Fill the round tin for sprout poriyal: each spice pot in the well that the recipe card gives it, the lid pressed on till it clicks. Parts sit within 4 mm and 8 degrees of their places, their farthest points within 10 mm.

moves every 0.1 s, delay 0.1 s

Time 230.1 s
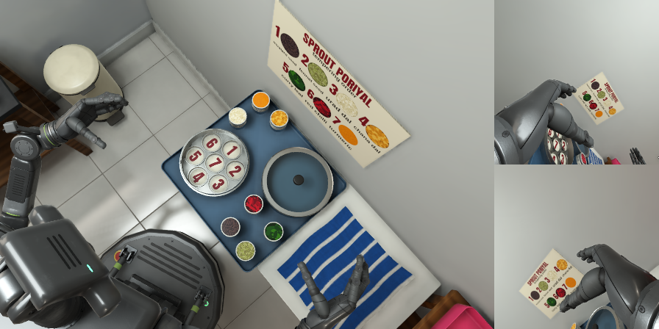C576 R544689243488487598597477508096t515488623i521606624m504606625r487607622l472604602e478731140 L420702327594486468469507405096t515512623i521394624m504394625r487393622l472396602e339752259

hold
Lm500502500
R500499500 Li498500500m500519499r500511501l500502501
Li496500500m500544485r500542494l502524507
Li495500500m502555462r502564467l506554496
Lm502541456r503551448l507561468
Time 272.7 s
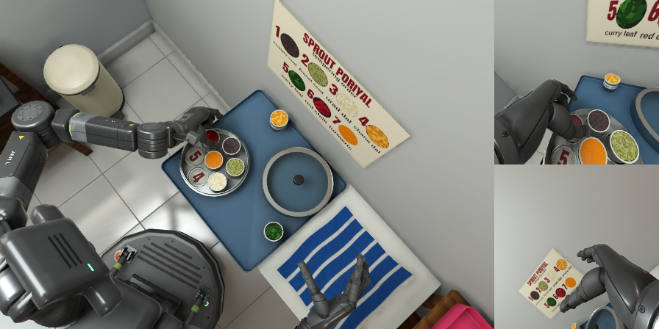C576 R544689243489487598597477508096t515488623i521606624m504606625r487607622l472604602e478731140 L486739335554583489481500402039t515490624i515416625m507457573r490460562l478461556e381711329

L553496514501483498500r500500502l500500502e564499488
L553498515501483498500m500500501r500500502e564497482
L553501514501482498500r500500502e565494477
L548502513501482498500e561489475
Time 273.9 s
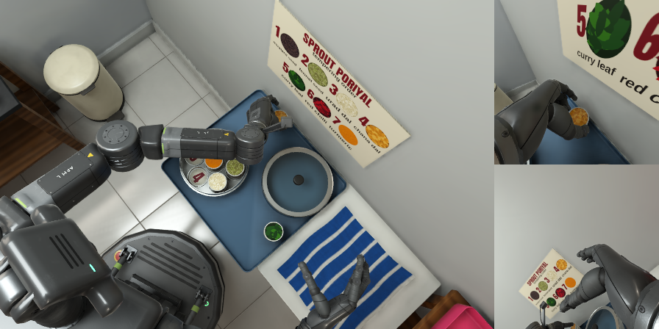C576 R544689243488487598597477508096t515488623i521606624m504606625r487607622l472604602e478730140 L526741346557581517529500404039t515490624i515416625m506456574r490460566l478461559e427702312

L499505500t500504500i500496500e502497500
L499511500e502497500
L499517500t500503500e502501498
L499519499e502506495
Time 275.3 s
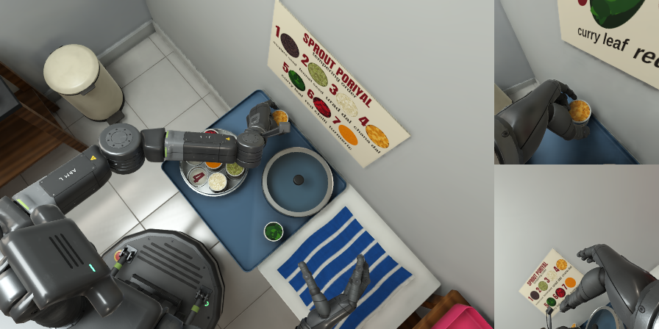C576 R544689243488487598597477508096t515488623i521606624m504606625r487607622l472604602e478731140 L526751346557581517529500404037t515489624i515418625m506456574r490460566l478461559e427704311

Lt500499500i500502500
Lt501494499i501507499m500500498r500500499l501500499
Lt501486498i502514498m500500497r500500497l501500497
Lt501480497i502519497m500500497
Lt501482497m500500497r500500497
L499495500t501479496i502521496m500500497r500500497l501500498
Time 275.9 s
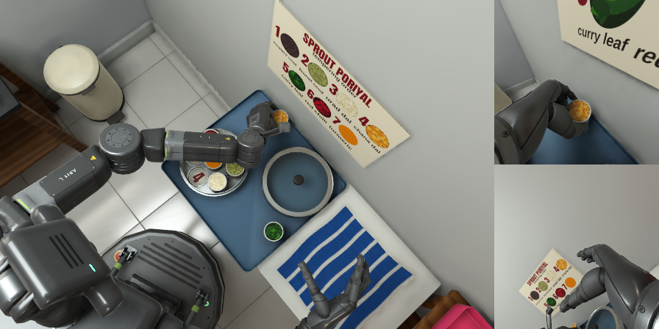C576 R544689243488487598597477508096t515488623i521606624m504606625r487607622l472604602e478731140 L526751346557581517529500404030t515485624i515423625m507456571r490460563l479461557e427704311

L499488500m500500497l501499498
L497478499m500500497r500500497l500500498
L495470497t502479496m500500497r500500497l500500498
L488464492500501500500
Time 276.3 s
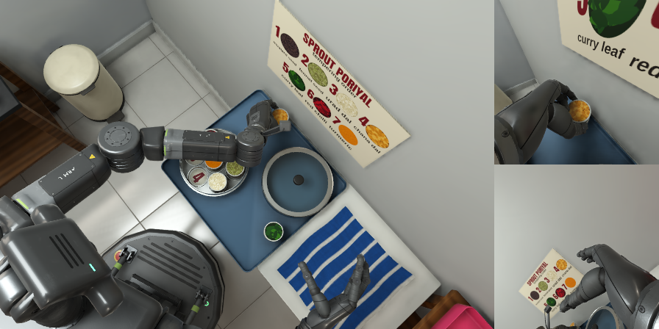C576 R544689243488487598597477508096t515488623i521606624m504606625r487607622l472604602e478731140 L526747346557581517529500404030t515484624i515423625m507456568r490460560l479460555e427702312

L479461486m500500497r500499498l500499498e481480522
L468465479500502500500e474477527
L460472474e470482526
L455481470m500499498r499499499l500499499e469494521
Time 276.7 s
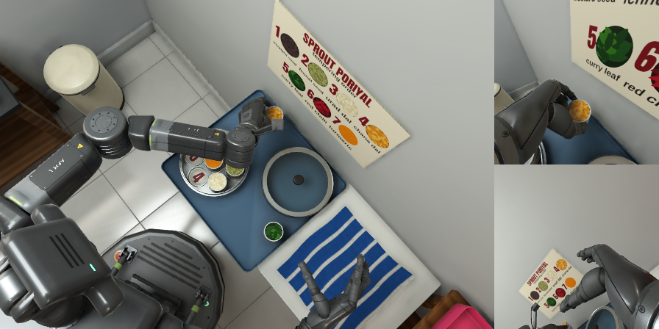C576 R544689243488487598597477508096t515488623i521606624m504606625r487607622l472604602e478731140 L517732340557580517527501404030t515484624i515423625m507456564r490459558l479459552e417694322

L454488468499501500500e470500517
L453492468499502500500e471503514
L452496468500502501500r500499499e472504511
L452499468500502501500e474506509
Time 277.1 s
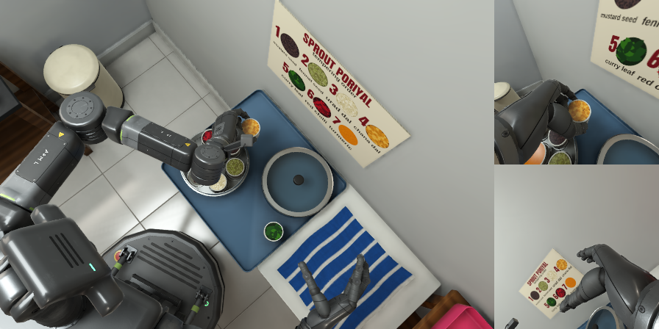C576 R544689243488487598597477508096t515488623i521606624m504606625r487607622l472604602e478731140 L499727328558580515525500403030t515484624i515423625m507455563r490458557l478459551e405695328

L453501468e477507507
L452504467499501500500e478509506
L453505468499502500500e480510504
L456508470e483511502
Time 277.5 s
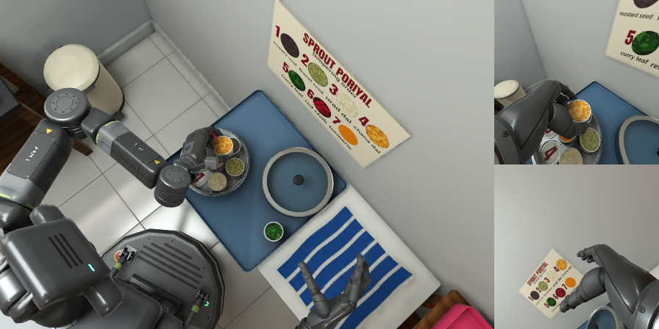C576 R544689243488487598597477508096t515488623i521606624m504606625r487607622l472604602e479731140 L481728316558580514524500403030t515484624i515423625m507455563r490458556l478459551e396698331

L461510474500502501500e486512500
L469512479e489511499
L477512484e492510499
L486510490
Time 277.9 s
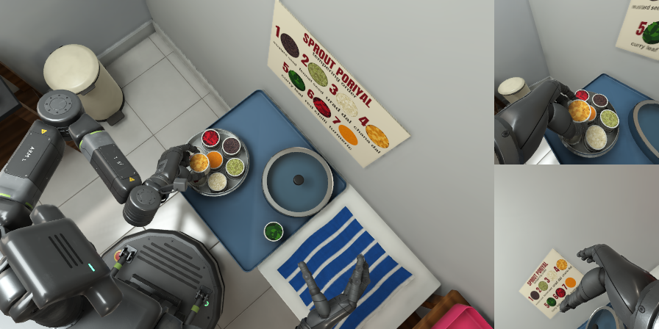C576 R544689243488487598597477508096t515488623i521606624m504606625r487607622l472604602e478731140 L467732306558581513521500402030t515484624i515423625m507455563r490458556l478459551e391702331

hold
hold
L499499500
hold
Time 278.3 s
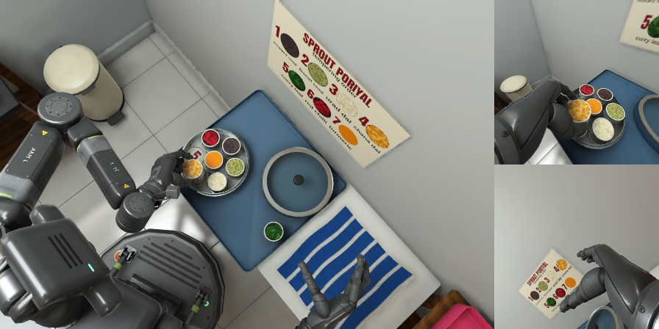C576 R544689243489487598597477508096t515488623i521606624m504606625r487607622l472604602e479731140 L465734305557581513521500402030t515484624i515423625m507455563r490458556l478459551e391703330

L499501500
L499508500
L500516500
L500524499
L500527499e497511497
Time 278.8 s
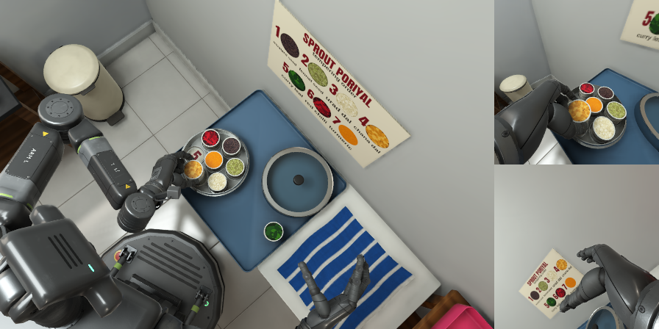C576 R544689243488487598597477508096t515488623i521606624m504606625r487607622l472604602e478731140 L465737305557581513521500402030t515484624i515423625m507455563r490458556l478459551e390705330

L499526499e497509497
L499520500
L499514500
L499509500t503479496r500499499
